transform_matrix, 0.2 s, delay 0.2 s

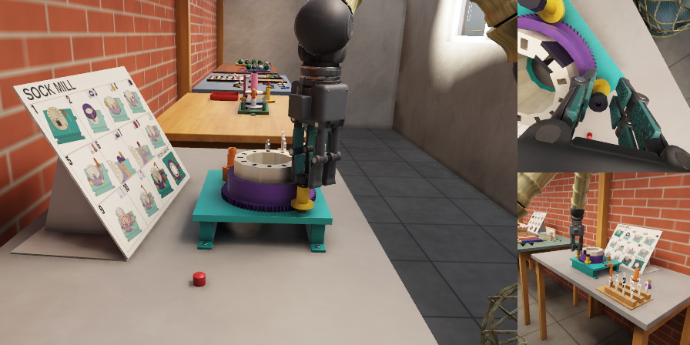R 587 42 128, 1 0 -100, -61 79 -1, 31. Base. Camera 657 752 346, 3 -95 -30, -100 -4 3
matrix: -0.794 -0.608 0.006 0.587 -0.608 0.794 -0.003 0.042 -0.003 -0.005 -1.000 0.128; gripper: 0.031
base: 0.000 0.000 0.000

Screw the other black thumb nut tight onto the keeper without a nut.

matrix: -0.795 -0.607 -0.002 0.605 -0.607 0.795 -0.002 0.045 0.003 -0.001 -1.000 0.129
base: 0.000 0.000 0.001
